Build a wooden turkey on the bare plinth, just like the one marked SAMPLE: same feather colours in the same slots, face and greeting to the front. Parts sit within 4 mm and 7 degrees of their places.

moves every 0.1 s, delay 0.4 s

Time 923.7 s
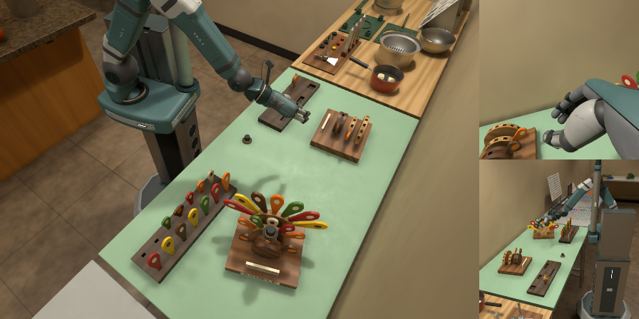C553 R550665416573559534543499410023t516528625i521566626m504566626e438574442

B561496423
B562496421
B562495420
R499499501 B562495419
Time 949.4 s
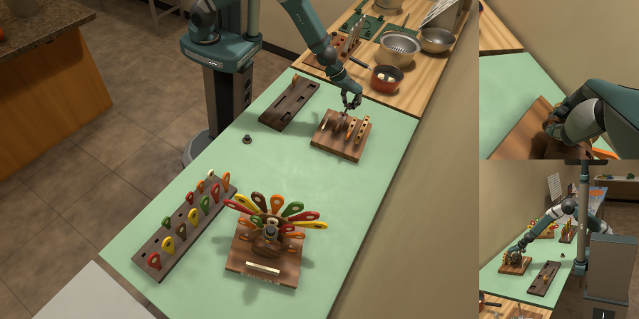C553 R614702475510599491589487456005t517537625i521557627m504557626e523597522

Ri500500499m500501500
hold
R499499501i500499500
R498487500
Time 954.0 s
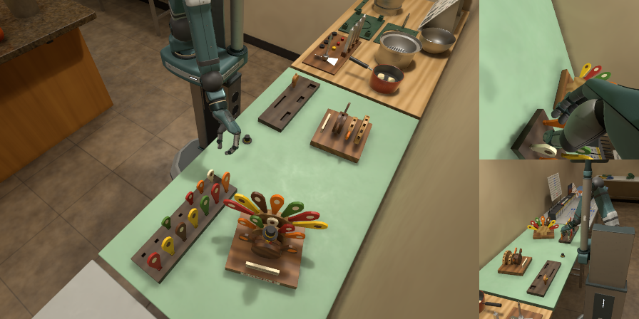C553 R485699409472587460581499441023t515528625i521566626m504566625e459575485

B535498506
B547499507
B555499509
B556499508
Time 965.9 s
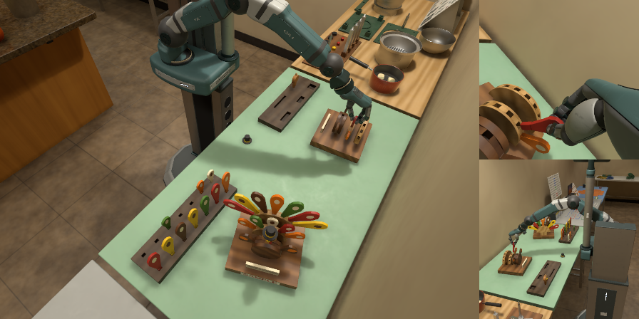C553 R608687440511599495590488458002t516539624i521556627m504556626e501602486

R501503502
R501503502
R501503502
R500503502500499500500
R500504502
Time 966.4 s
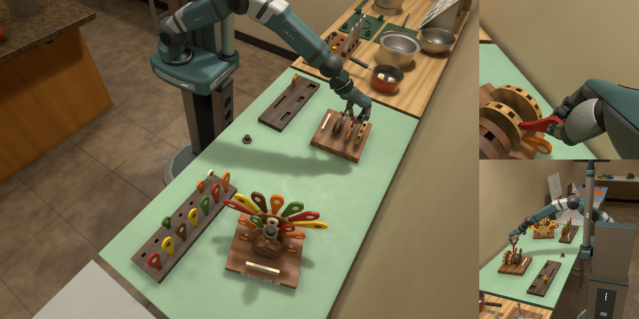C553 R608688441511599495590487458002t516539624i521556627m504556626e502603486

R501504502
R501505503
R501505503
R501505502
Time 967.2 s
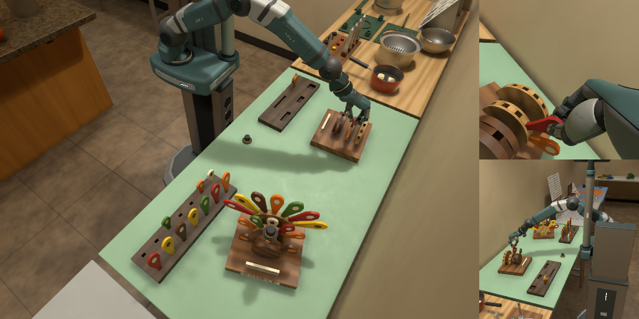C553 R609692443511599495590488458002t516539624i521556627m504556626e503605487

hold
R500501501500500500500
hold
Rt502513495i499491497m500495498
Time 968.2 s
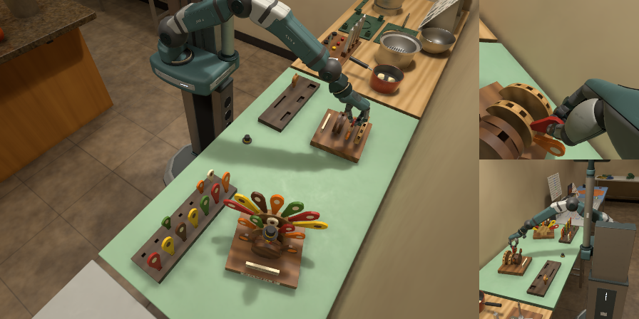C553 R610693443512599495590487459004t516538624i521557627m504556626e504605487

Ri500503499m500504500
hold
Ri500498500
R499497500
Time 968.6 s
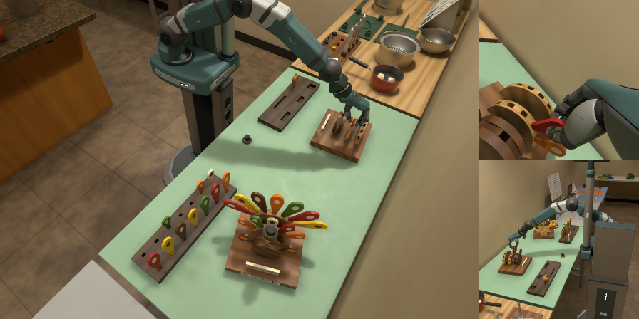C553 R610694444512599495590487459020t516530624i521567627m504564625e504606487

R498484500
R496469501
R491459501
R483457502
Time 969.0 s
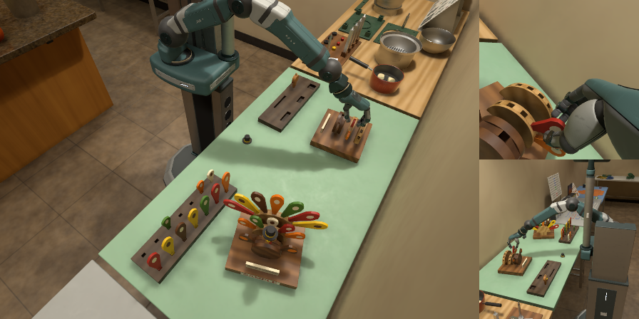C553 R610693444512599495590487459023t516527624i521566626m504566625e504605487

R470468502499500502500
R458482502499501503500
R452495503500501503500
R450505505500501503500
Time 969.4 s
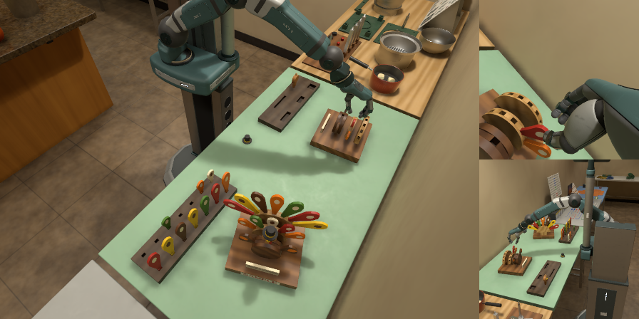C553 R606678444512599495590487458023t516527624i521566626m504566625e498596489

R451512505500501503500
R452515505500501504500
R452517506500501504500
R452518507500501503500
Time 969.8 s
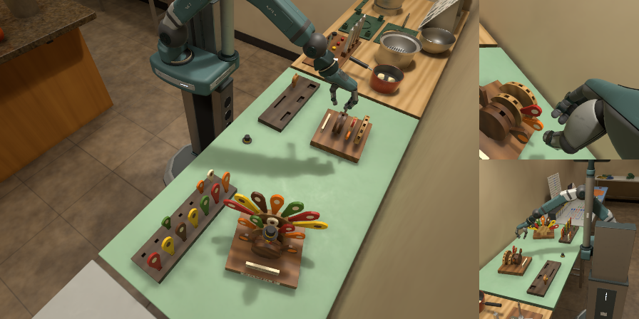C553 R586674445509599494590489457023t516527624i521566626m504566625e485583493

R453519508500501503500
R454520509500501504500
R454520510500501504500
R455520510500501503500
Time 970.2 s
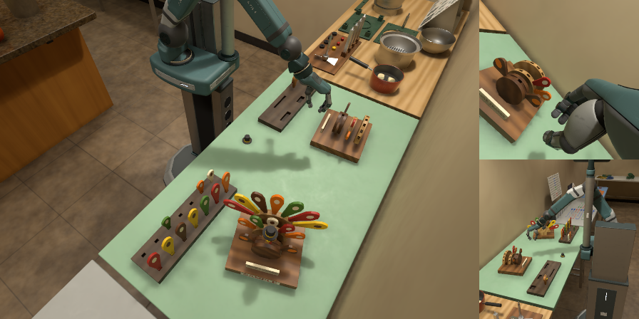C553 R566681448505600493589493456023t516527624i521566626m504566625e476576495

R456520511500501503500
R457520512500501503500
R461518511500501503500
R467516510501501503500
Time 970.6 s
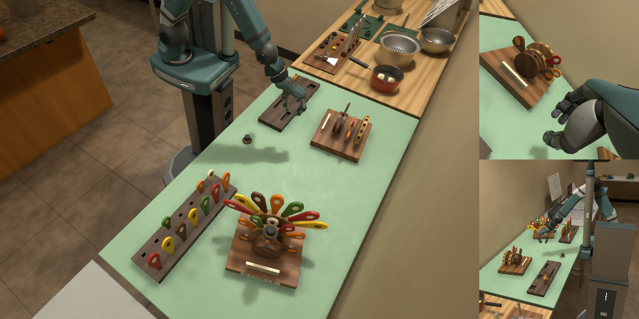C553 R546690453501600492589496455023t516527624i521566626m504566625e469572497

R480509506
hold
R499500499500500500500
R500500499
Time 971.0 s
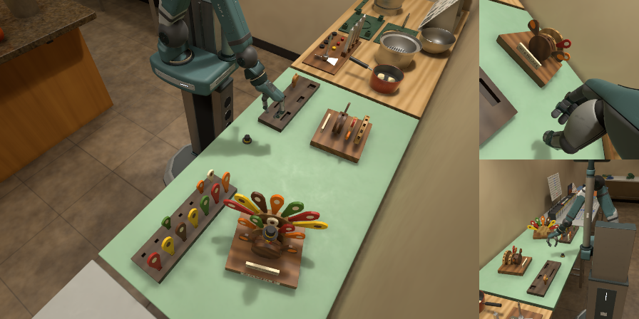C553 R530698458497600493588499453023t516527624i521566626m504566625e465571498

hold
B501500499
B509500494
B523500486
B538499477
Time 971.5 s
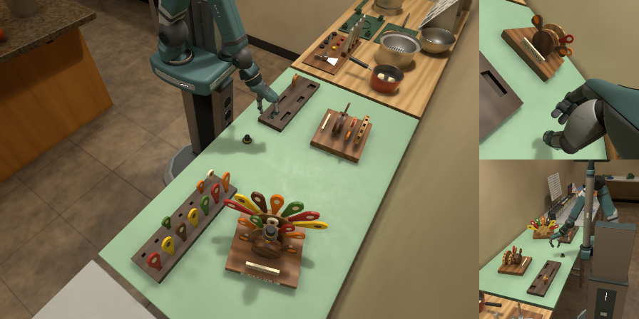C553 R528698458496600493588500453023t516527624i521566626m504566625e465570498

B549499470
R499500499 B554499468
B551499470
B542499473
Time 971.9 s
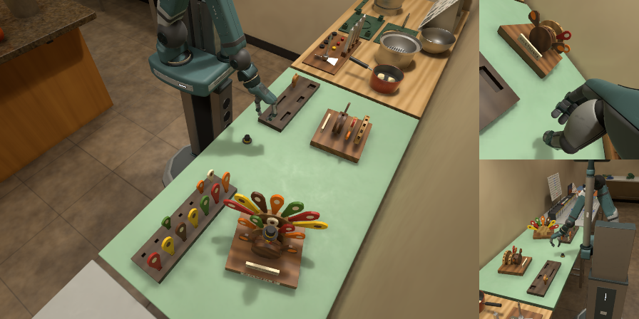C553 R523698451496600492587500451023t516527624i521566626m504566625e459570490

B528499482
B514500493
B511500500
B522500502
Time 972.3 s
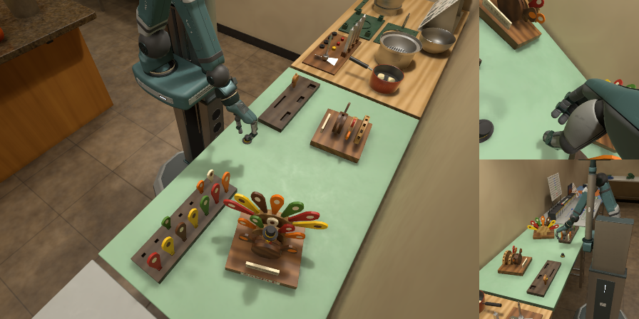C553 R502698425495600493582500443023t516527624i521566626m504566625e443570471

R498500498 B538500502
B550500503
B554500503
B551500503
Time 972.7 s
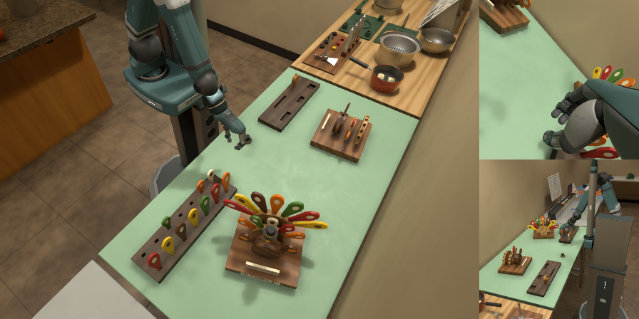C553 R496698419495600493581500441023t516527624i521566626m504566625e438570465

B542500502
B529500502
B513500501
hold
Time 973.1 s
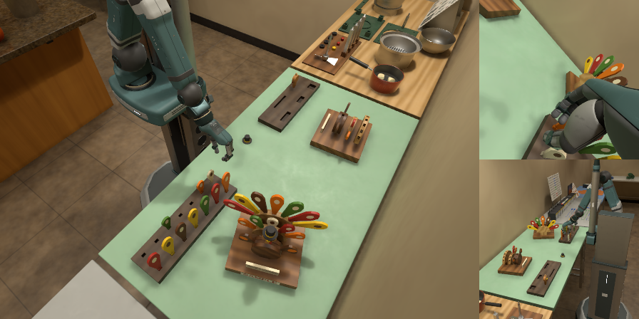C553 R482698403495600493581500442023t516527624i521566626m504566625e424570449

hold
hold
hold
hold
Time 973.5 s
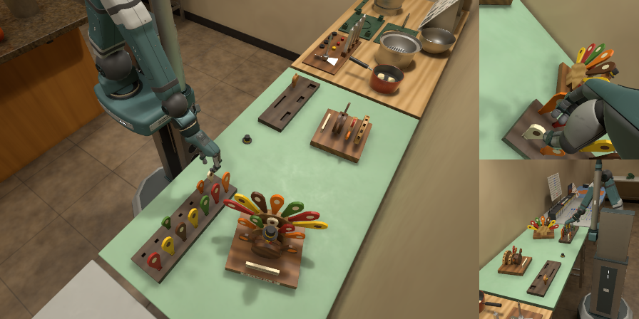C553 R476698395495600493581500442023t516527624i521566626m504566625e419570443

hold
hold
hold
R500514500i500501500m500501500
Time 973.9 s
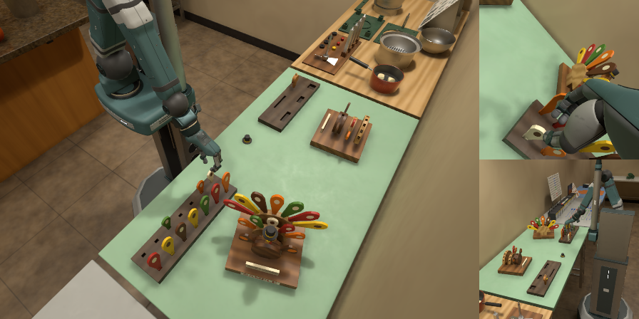C553 R476698395495600493581500442023t516527624i521566626m504566625e419570443

R500528500
R500531499
R500525498
R499513500
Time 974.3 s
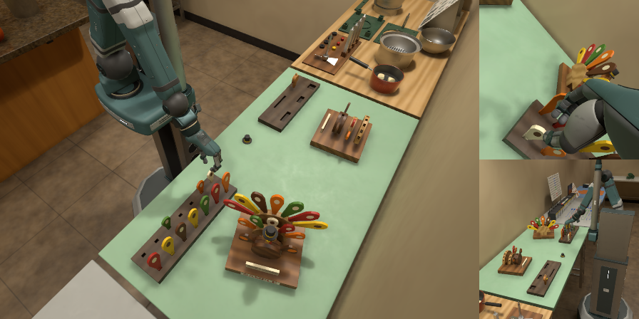C553 R476699395495600493581500442023t516527624i521566626m504566625e421571442

hold
hold
R500500500
Rt500503501i500494500m501495500
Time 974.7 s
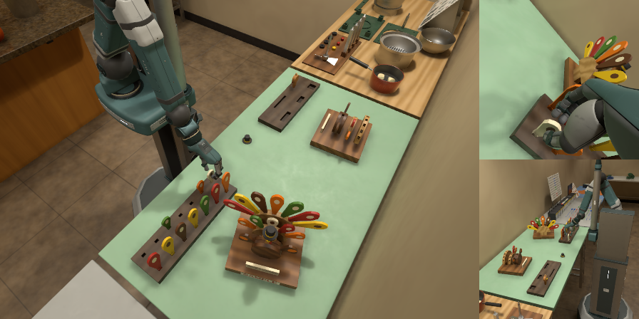C553 R477711395495600493581500442024t516527624i521567626m504567625e428577435

hold
Rt500504500i500494500m500495500
Rt499506500i500494500m500495500
Ri500494500m500495500
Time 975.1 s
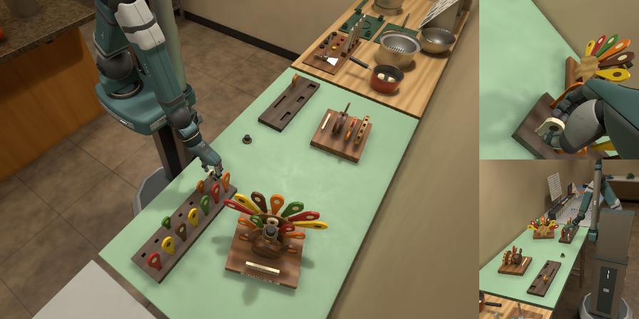C553 R476711395495600493581500442023t516528624i521566626m504566625e428577435

Rt500505500i500494500m500494500
Rt500505500i500493500m500494500
Rt500502500i500495500m500494500
Rt500505498i500495498m500499499
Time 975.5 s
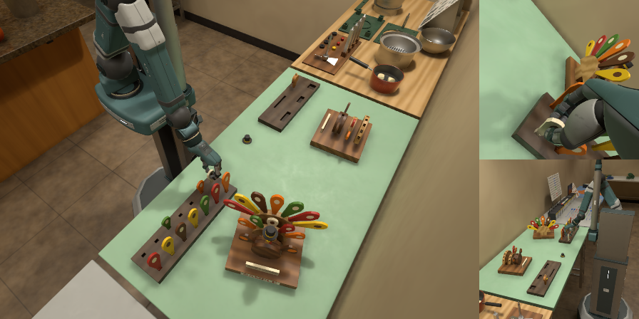C553 R476711395495600493581500442009t515534625i521558626m504559626e428577435

Rt501513495i499492496m500498497
Rt502521492i499489494m500496497
Rt503521492i499487494m500494497
hold
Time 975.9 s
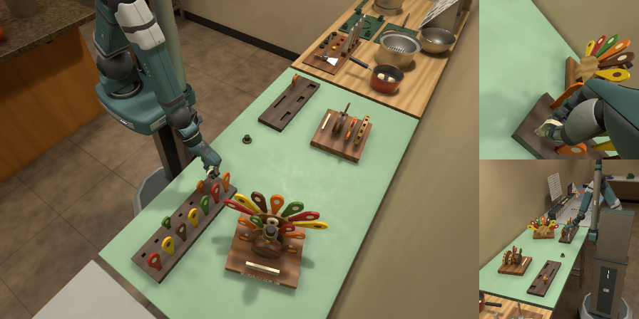C553 R477711395495600493581500442005t515534625i521553626m504554626e428577435

R500496500
R500491500
R499487500
R499484500
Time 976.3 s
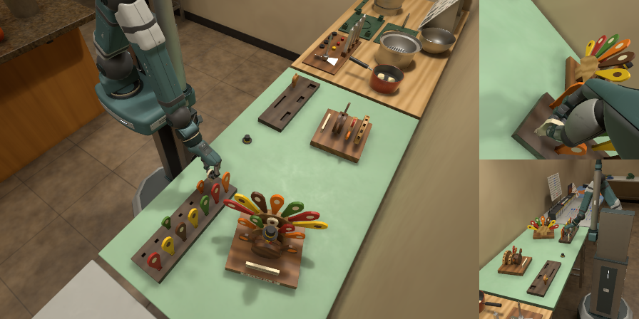C553 R476711395495600493581500442003t515537624i522554626m504555625e428577435

R500481500
R500480500
R500487500
R500495500
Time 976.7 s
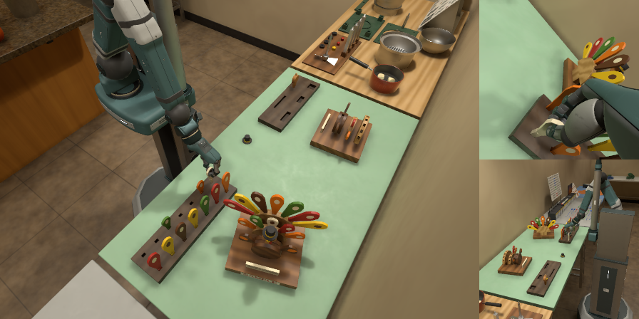C553 R476706395495600493581500442003t515537624i522554626m504555625e425574438

hold
R500500500
Rt504519493m501493497
Ri498489496
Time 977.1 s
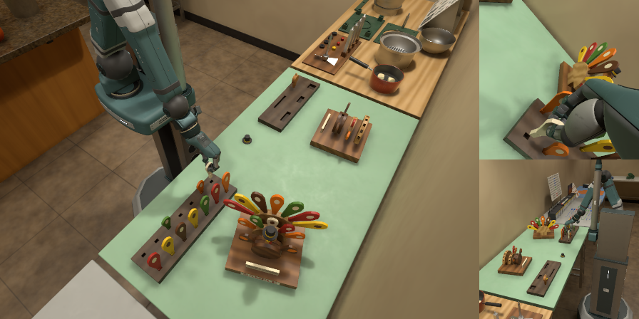C553 R476700395495600493581500442003t515537624i522554626m504555625e421571442

hold
hold
Rt502518493i499487495m500494497
hold
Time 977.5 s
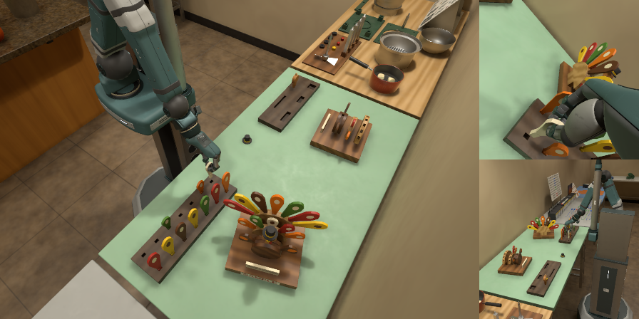C553 R476700395495600493581500442003t516537624i522554626m504555625e421571442

hold
hold
hold
hold
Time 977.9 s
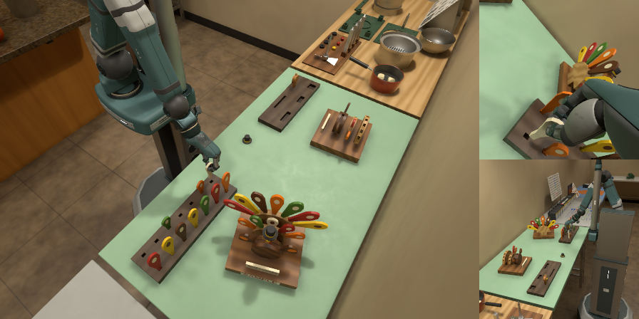C553 R476700395495600493581500442002t516537624i522555626m504555625e421571442

R501484499
R504467497
R509457494
R514456489500499500500
R521457483
R526460479
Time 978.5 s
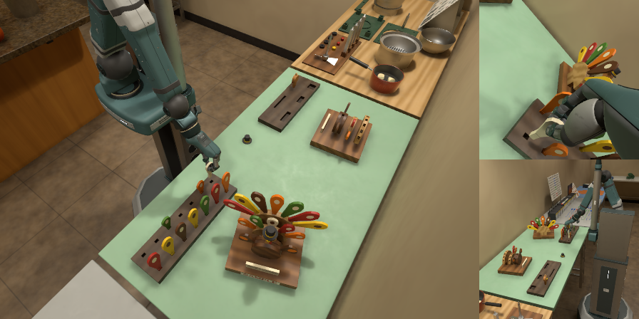C553 R477696395495600493581500442002t516537624i522555626m504555625e416569446

R530464477500500499500
R531468476499500499500
R533470474499499499500
R534472473
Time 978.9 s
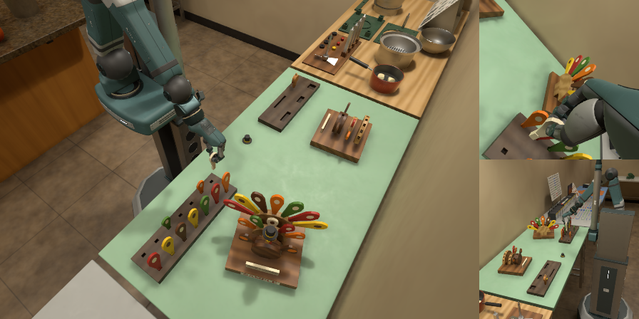C553 R484678389495600493582500442002t516537624i522555626m504555625e411567450

R536475473499500499500
R537478473499500498500
R538480471
R539483471
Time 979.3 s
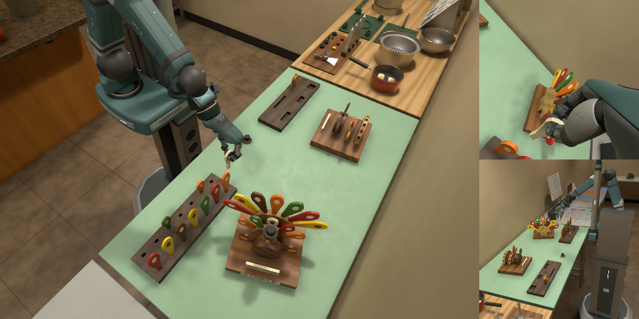C553 R498664378496600492582499443002t516537624i522555626m504555625e417569446

R540487471499499499500
R541490470
R541493470499500498500
R540497471
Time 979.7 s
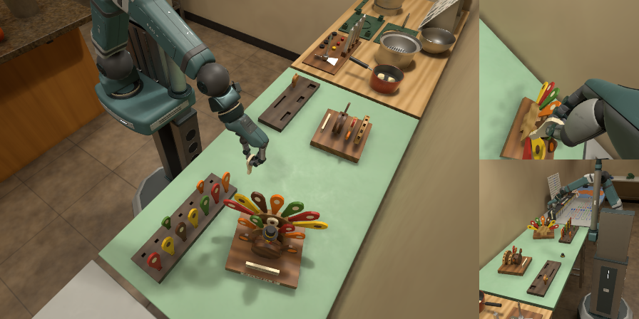C553 R514654366497600492582498443002t516537624i522555626m504555625e427576437

R537501474498500498500
R531503478498499498500
R518502487
R506501496
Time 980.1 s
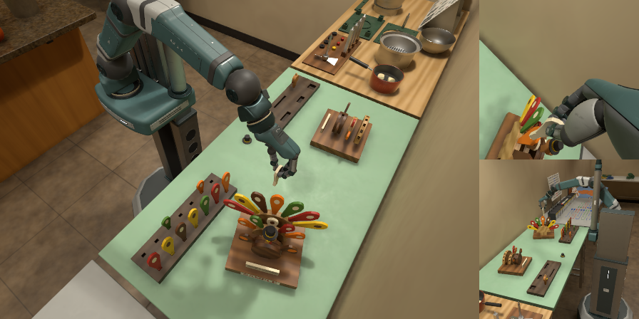C553 R532651353498600492583497444002t516537624i522555626m504555625e441590426

hold
hold
hold
hold
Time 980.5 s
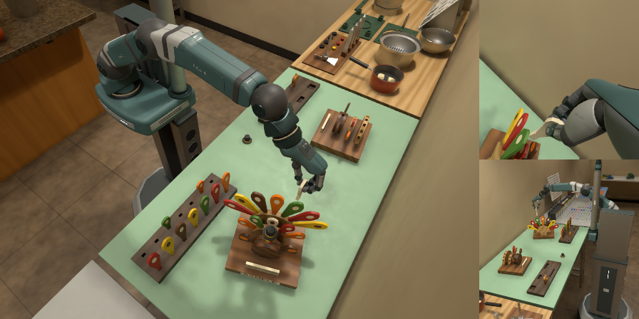C553 R542652346499600491583495444002t516537624i522555626m504555625e448601420

B497500502
B487500506
B473500513
B459499519
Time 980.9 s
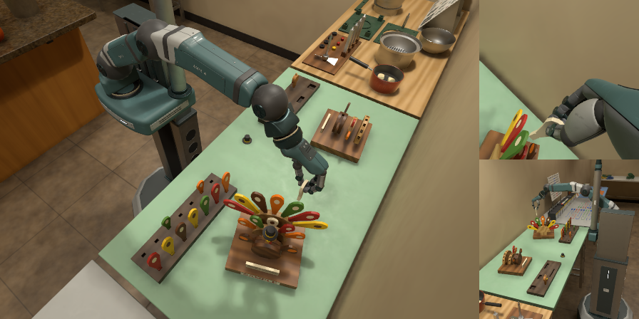C553 R542652346500600490583494444002t516537624i522555626m504555625e448601421

B449499525
R501499502 B442499527
B439498528
B439498529
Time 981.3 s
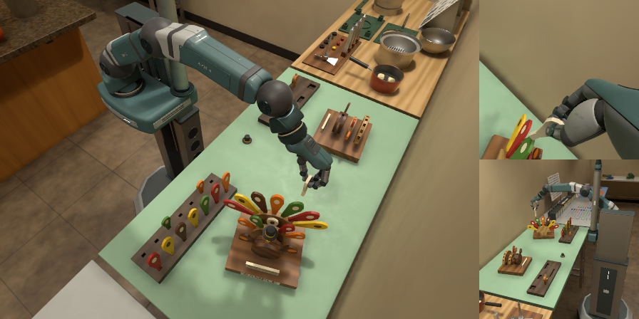C553 R550652355500600490584494446002t516537624i522555626m504555625e457601430

B444499526
B452499522
B463499518
R498500498 B477500511
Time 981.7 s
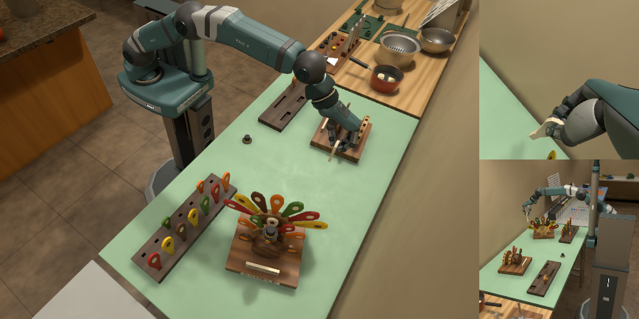C553 R576652388501600490589494454002t516537624i522555626m504555625e476601455

B489500503
B490500499
B480500497
B466500496
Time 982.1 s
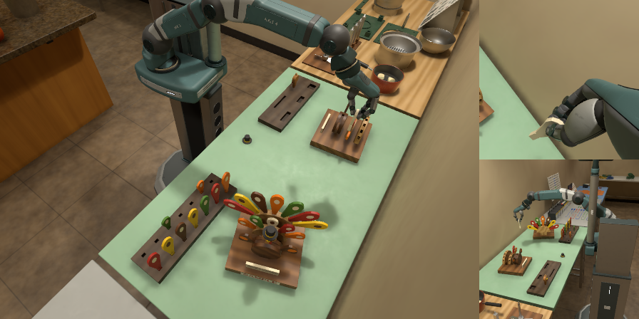C553 R593652414502599490591494459002t516537624i522555626m504555625e487601472

B453500495
B445500494
B440500492
B439500492
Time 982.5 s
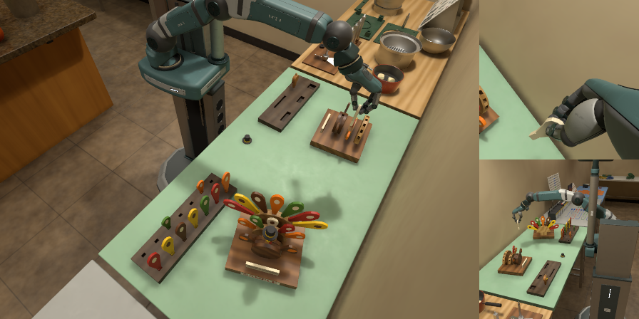C553 R595652418502600490591494459002t516537624i522555626m504555625e491601479

B442500492
B448500493
B457500494
B469500496
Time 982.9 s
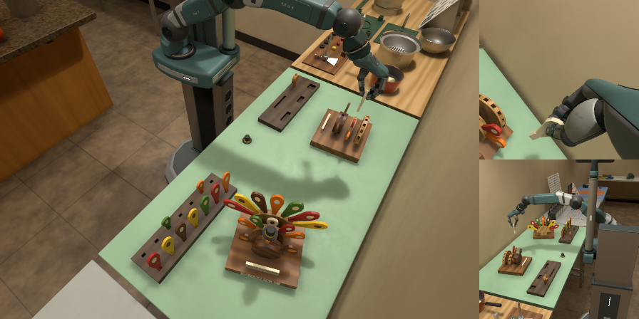C553 R606652437502600490590494457002t516537624i522555626m504555625e503601499

B483500498
hold
hold
hold
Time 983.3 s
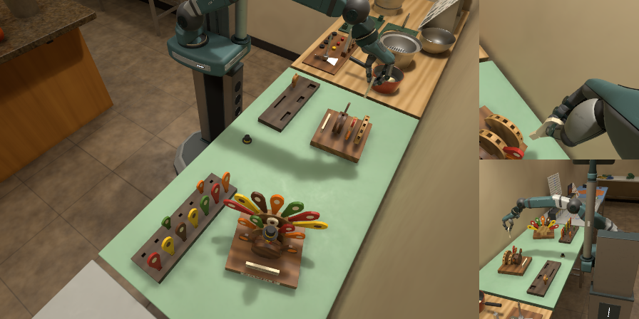C553 R615652452501599490590494456002t516537624i522555626m504555625e512601514

hold
hold
hold
hold
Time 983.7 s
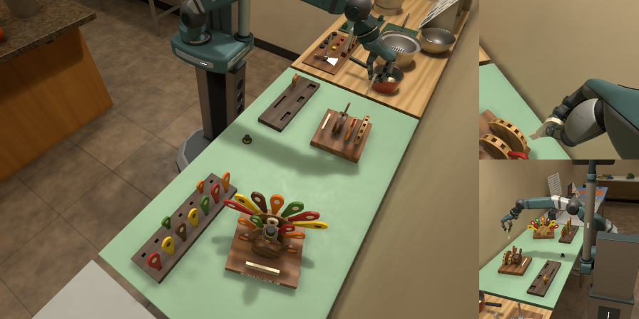C553 R615652453501600490589494455002t516537624i522555626m504555625e513601516

R500516501
R500533501
R500543501500500499500
R500544501
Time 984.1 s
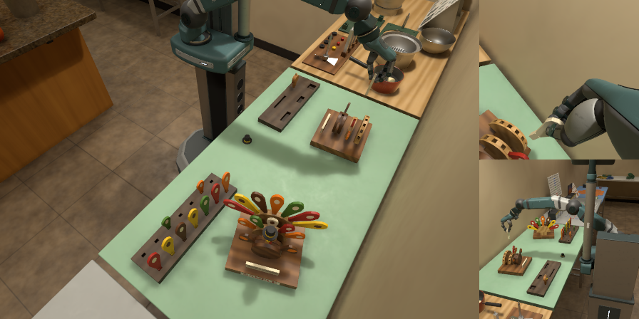C553 R616652454501600490589494456002t516537624i522555626m504555625e513601516

R499541501
R499537501
R500531500
R500523500
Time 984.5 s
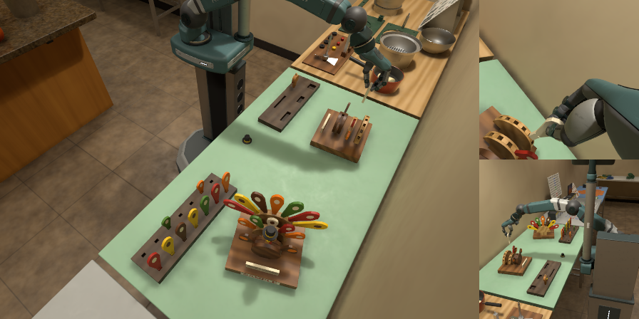C553 R616666454502599490589494456002t516537624i522555626m504555625e514602515

R500513501
hold
hold
hold
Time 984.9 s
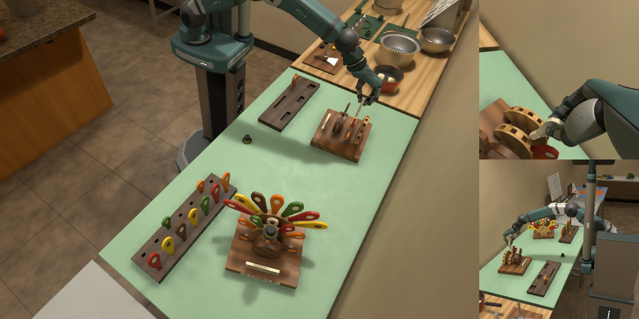C553 R616681454502599490589494456002t516537624i522555626m504555625e516606514

hold
hold
R499499499
hold
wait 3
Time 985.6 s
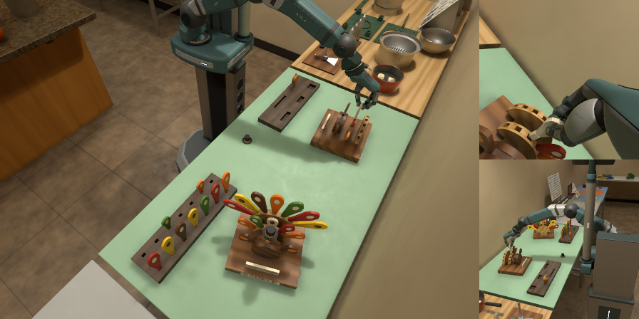C553 R616683454502599490589494456002t516537624i522555626m504555625e516606514

R500501500500500499500
R500502500
R500503500
R500503500
R500503500
R499504500
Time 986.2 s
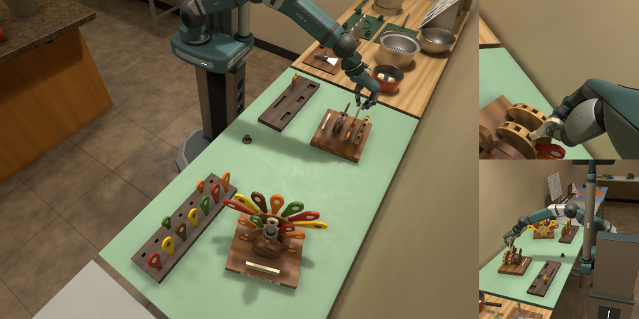C553 R616683454503599490589493455002t516537624i522555626m504555625e516606514

R499504500
R499505500
R499505500
R499505500
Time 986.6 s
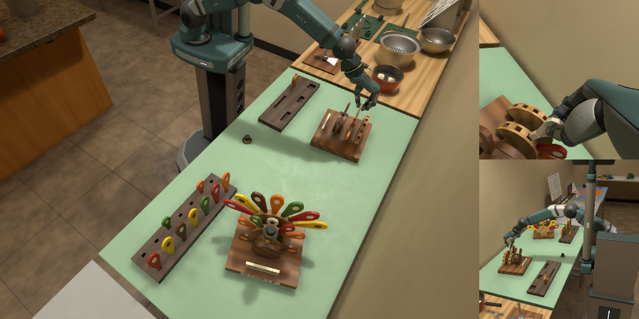C553 R616684454503599490589493455002t516537624i522555626m504555625e516607514

R500505500
R500506500
R500506500500500500500
R499505500
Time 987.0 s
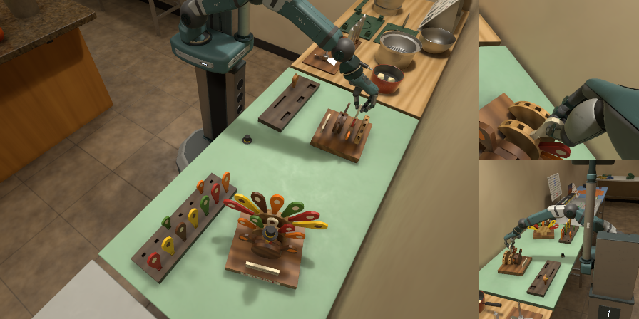C553 R616686454503599490589493455002t516537624i522555626m504555625e516607514

R499505500
R500504500
hold
hold
